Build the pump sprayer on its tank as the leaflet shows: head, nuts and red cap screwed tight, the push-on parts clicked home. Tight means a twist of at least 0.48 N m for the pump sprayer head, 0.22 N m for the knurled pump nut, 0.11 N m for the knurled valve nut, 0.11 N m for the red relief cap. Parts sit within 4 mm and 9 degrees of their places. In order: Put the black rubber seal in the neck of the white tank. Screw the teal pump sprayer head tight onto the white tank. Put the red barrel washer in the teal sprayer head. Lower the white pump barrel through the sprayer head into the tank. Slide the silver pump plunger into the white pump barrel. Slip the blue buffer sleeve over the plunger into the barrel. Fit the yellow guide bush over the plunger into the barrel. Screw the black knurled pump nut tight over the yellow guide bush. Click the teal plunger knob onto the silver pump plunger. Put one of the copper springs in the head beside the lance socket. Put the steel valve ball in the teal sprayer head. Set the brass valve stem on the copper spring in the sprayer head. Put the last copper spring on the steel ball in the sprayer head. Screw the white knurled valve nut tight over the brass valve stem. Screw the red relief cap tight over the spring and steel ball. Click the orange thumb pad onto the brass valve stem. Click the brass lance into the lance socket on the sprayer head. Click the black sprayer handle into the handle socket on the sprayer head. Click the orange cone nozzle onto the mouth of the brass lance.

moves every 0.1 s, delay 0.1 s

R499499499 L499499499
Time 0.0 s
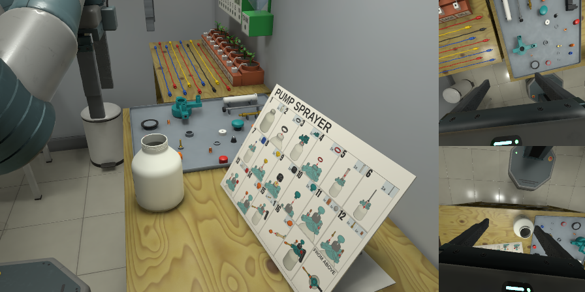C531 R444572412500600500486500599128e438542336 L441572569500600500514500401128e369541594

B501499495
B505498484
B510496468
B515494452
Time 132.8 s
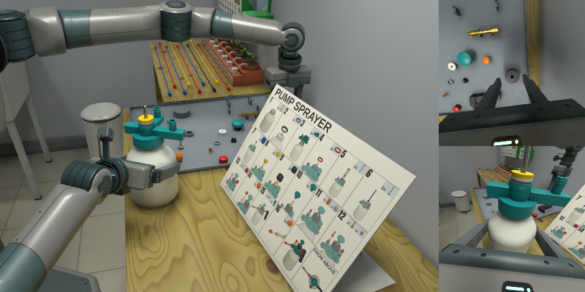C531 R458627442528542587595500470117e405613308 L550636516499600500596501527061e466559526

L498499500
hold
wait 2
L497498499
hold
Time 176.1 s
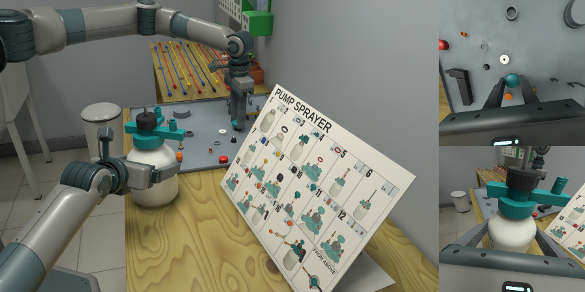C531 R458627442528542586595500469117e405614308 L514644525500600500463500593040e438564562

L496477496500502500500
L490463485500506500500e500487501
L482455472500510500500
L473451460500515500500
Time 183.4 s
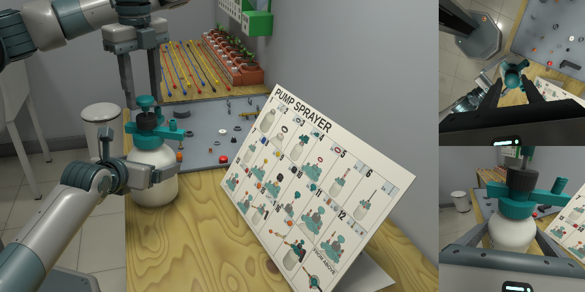C531 R458627442528542587595500469117e405613308 L457585439500600501571499570054e465535521

hold
L499489501
L501479504500498500494
L511475518499492500500
L522478534499485500495
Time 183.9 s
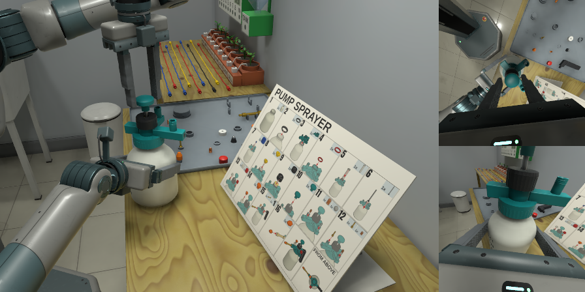C531 R458627442528542587595500469117e405613308 L457583439500600501571499570048e465534521

L532487549500478500500e478504545
L538496559500473500494e474510550
L541504563500471499500e472513550
L542510563500471499495
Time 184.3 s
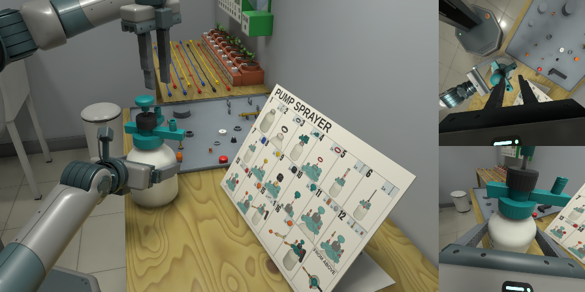C531 R458627442528542586595500469117e405614308 L465578451499600500557500582037e459534532

L540517562500472499500
L538525559501473499496
L534535553501475499500
L530543546501478499500
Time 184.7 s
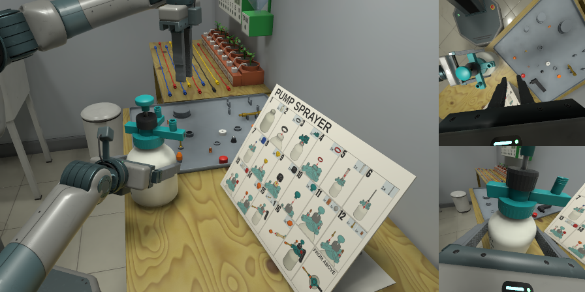C531 R458627442528542586595500469117e405614308 L478583470500600499529501596028e451540547

L525551538501482499500
L520556531500486499497e485524519
L515560524500489499500e488521514
L511561518500492499500
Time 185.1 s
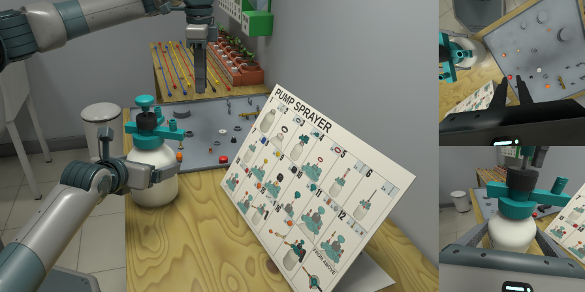C531 R458627442528542586595500469117e405613308 L487597483500600500508500600025e445548555

L508562513500494499500
L505561509
L503560506500497499500
L501557504
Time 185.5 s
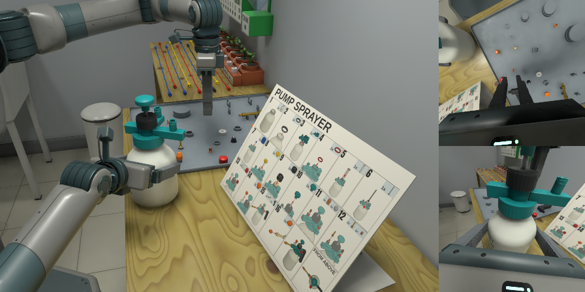C531 R458627442528542586595500469117e405614308 L491616488500600500501500600025e442555558

L500549501
L499538500
L499523499
hold
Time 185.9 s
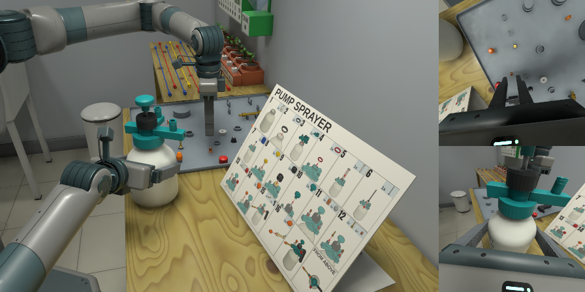C531 R458627442528542586595500469117e405614308 L491633489500600500499500600025e442560559

L499504499500500500500
hold
hold
hold
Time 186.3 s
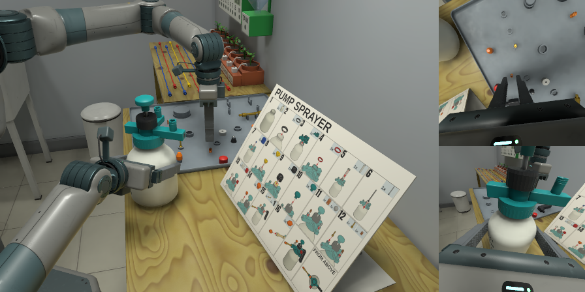C531 R458627442528542586595500469117e405614308 L491636489500600500499500600025e442562559

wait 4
L499505499
L499511499
L499518499
L500521499e503505497
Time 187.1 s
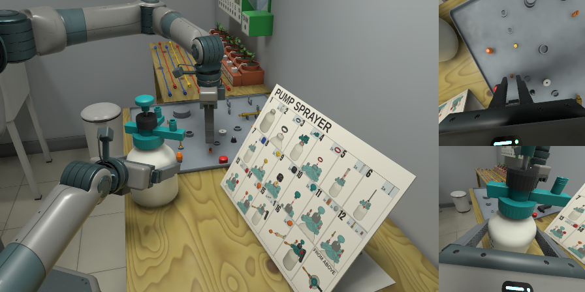C531 R458627442528542586595500469117e405614308 L491638489500600500499500600025e442562558

L500521499
L499518500
L499512499
hold
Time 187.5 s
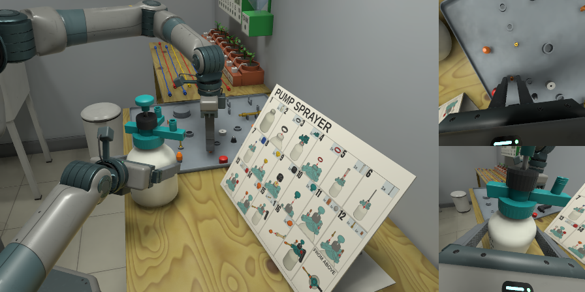C531 R458627442528542586595500469117e405614308 L492644489500600500499500600025e443564558

hold
L499500500
hold
L499499500501500500483
hold
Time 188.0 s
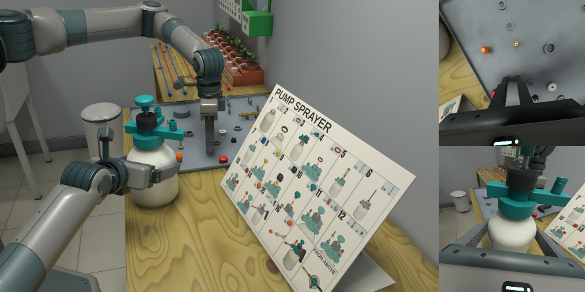C531 R458627442528542586595500469117e405614308 L492646489500600500499500600025e443564558

L499499499
hold
hold
L499499500500500500497
L499499500500500500506
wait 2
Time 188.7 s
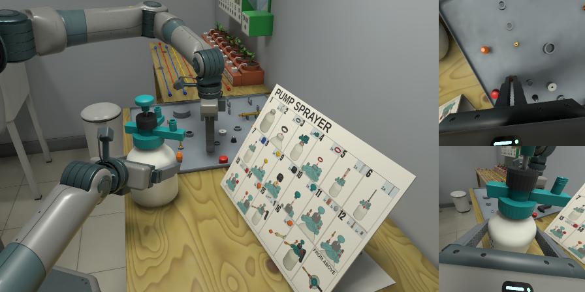C531 R458627442528542586595500469117e405614308 L492646489500600500499500600009e443564557

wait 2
L498488499
L498476498
L498457496500501499500
L497443492500502500500
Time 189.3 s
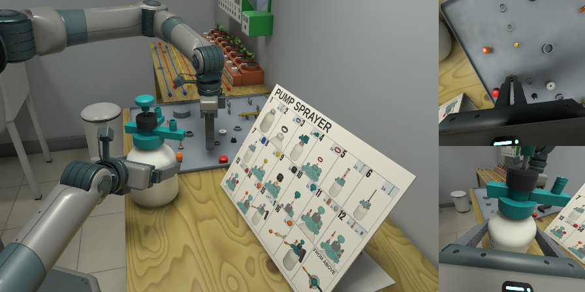C531 R458627442528542586595500469117e405614308 L491642489500600500499500600009e443564557

L494432485500504500500
L490429476500507500500e512475488
L487431466500510500500e518473481
L484435457500512500500
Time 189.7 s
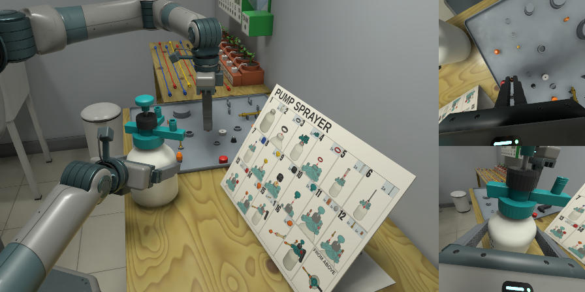C531 R458627442528542586595500469117e405614308 L490623484501600500504500600009e444558557

L481442449501514501500
L479447443501516501500
L477452438501518501500
L476455436500518500500
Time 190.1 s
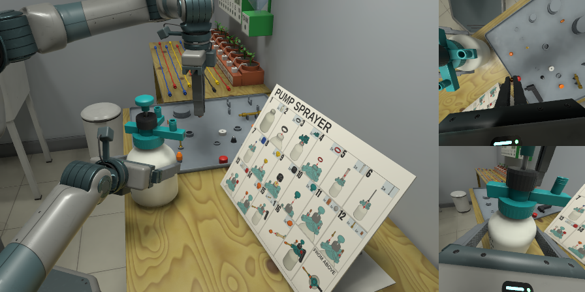C531 R458627442528542587595500469117e405614308 L485605469501600500518499598009e451550548

L476458435500519500500e531475448
L476460436499518500500e528473445
L477464437500518501500e526475445
L478470441500517501500e522477447
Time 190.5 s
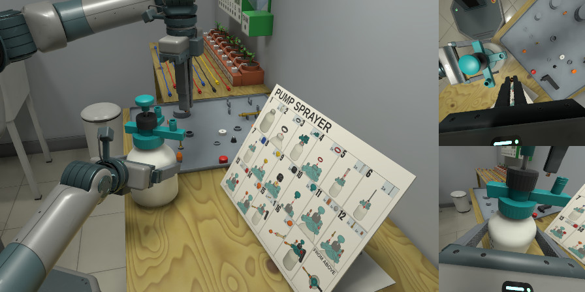C531 R458627442528542587595500469117e405614308 L478593450501600501537499593009e461542533

L482484453500513501500
L487498468500509500500
L492505483
hold
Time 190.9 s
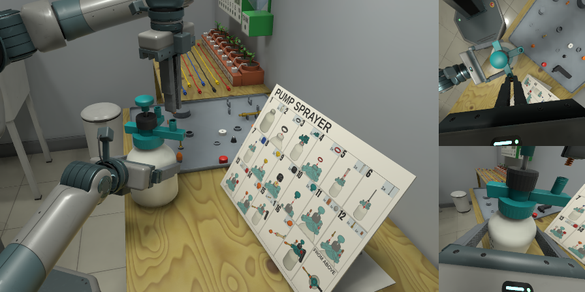C531 R458627442528542587595500469117e405614308 L473588436500600501550499587009e467537519

L498502497499501500500
hold
hold
hold
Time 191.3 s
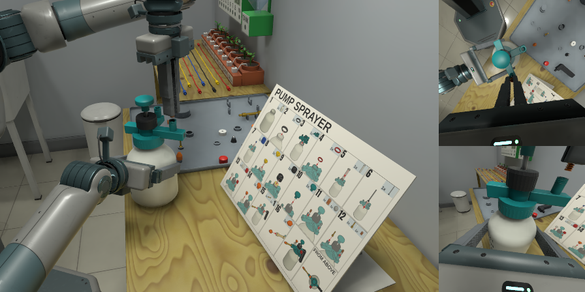C531 R458627442528542587595500469117e405614308 L472589434500600500551500586009e467537517

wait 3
L498500500
L498501501501500500500
L498503501
L498504501
L498504500
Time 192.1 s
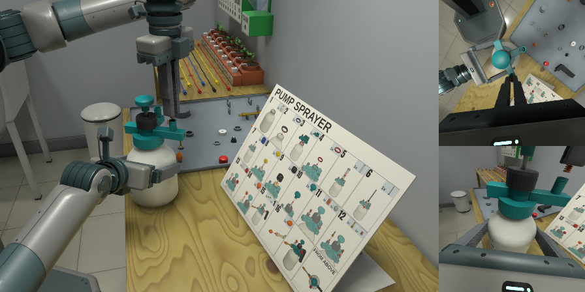C531 R458627442528542587595500469117e405614308 L472590435500600501551500586009e467538517

L499504500
L499503499
L499503499
L498502499
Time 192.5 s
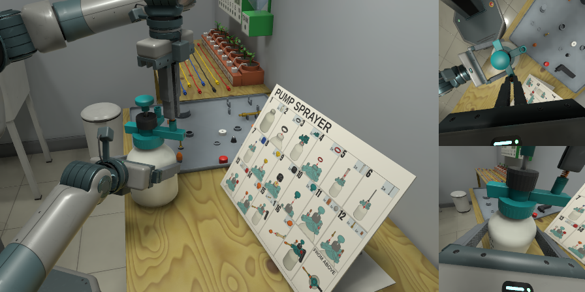C531 R458627442528542586595500469117e405614308 L472591435500600501551499586009e467538517

L498502500
hold
L499501500
hold
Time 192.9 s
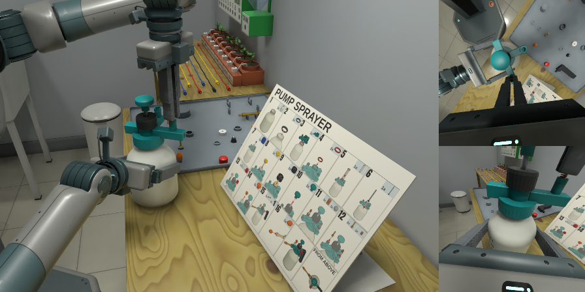C531 R458627442528542586595500469117e405614308 L472592435500600501551499586009e467539518

L499501499
hold
hold
hold
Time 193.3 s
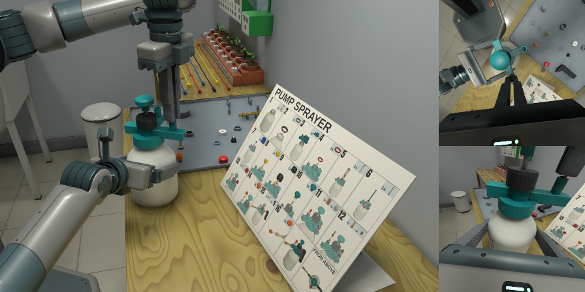C531 R458627442528542587595500469117e405614308 L472593435500600501551499586009e468539518

L499500500
hold
hold
L498499500500500500514
L498499499500500500511
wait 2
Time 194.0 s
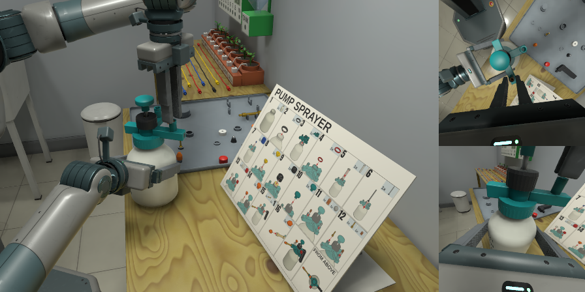C531 R458627442528542587595500469117e405614308 L472593435500600501551499586020e468540518

hold
L499499500
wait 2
L499489501
L501482504500498500500
L509484518500493500500
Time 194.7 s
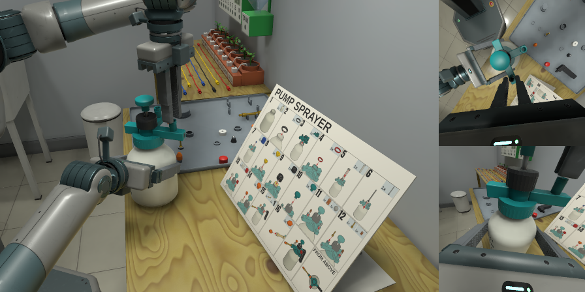C531 R458627442528542586595500469117e405614308 L472593435500600501551499586020e468539518

L518495535500487500500
L525511550500481500500e482511544
L529523558500479499500
L530531561500478499500
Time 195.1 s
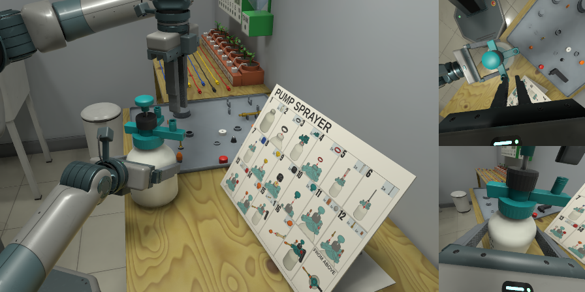C531 R458627442528542587595500469117e405614308 L477590443499600501542500591020e465539525

L530535560500478499503
L530537560500478500500
L530538560500477500500
L530537560501478499500
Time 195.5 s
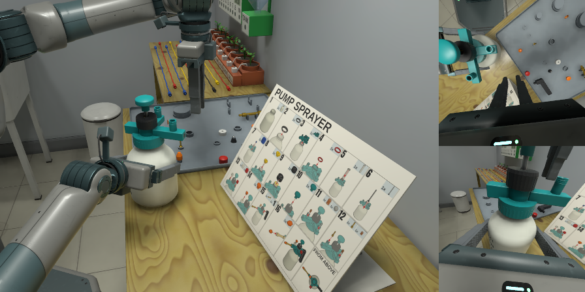C531 R458627442528542586595500469117e405614308 L486600461499600500519500598023e457546540

L530537560501478499500e476517532
L530537559501478499500
L529538558500478499500
L529538557500479499500
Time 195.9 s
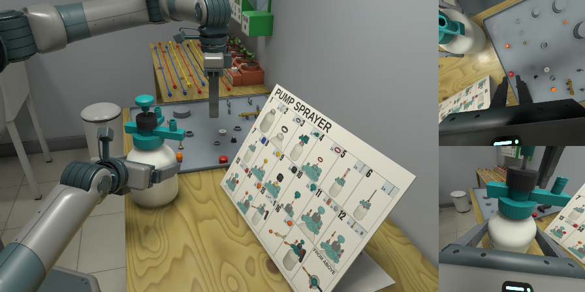C531 R458627442528542586595500469117e405614308 L496612479499600500496500600023e450552550

L527538555500480499500
L525538551501481499500
L522538544501484499500
L516534533501488499500
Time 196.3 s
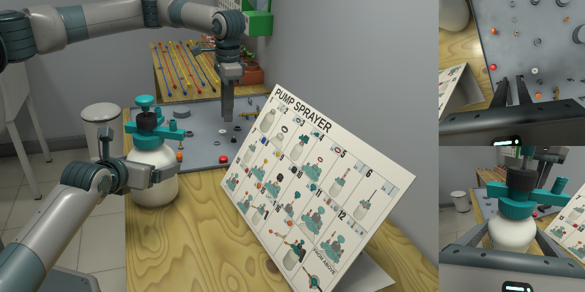C531 R458627442528542586595500469117e405614308 L505624496499600499474500597023e444557556

L510529521500492499500e498507502
L505519511
hold
hold
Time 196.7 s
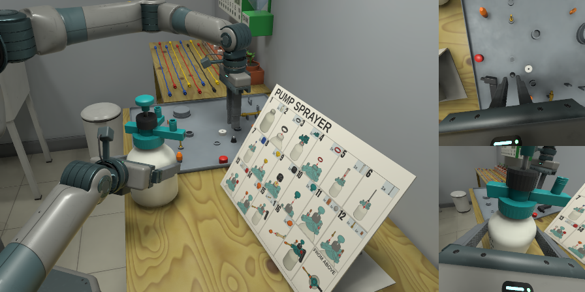C531 R458627442528542586595501469117e405614308 L509634505499600500464500593023e443560558

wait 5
L498498499
hold
hold
L499498499
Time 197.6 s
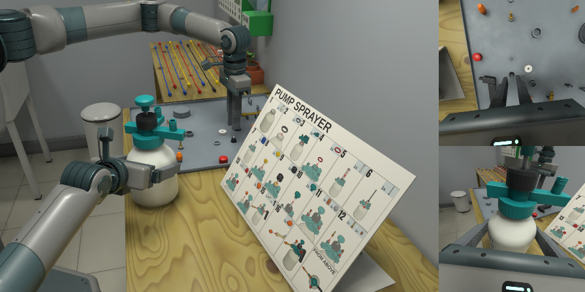C531 R458627442528542586595500469117e405614308 L510635505500600500463500593023e443560558

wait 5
L499505499501500500500
L499512499
L499519499
L499521500
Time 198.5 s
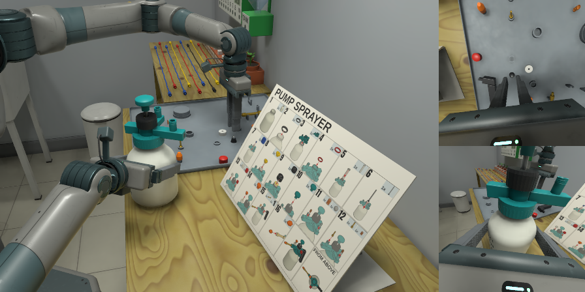C531 R458627442528542586595500469117e405614308 L510637505500600500463500593023e443561557

L499521500
L499518500
L499512499
L499507499
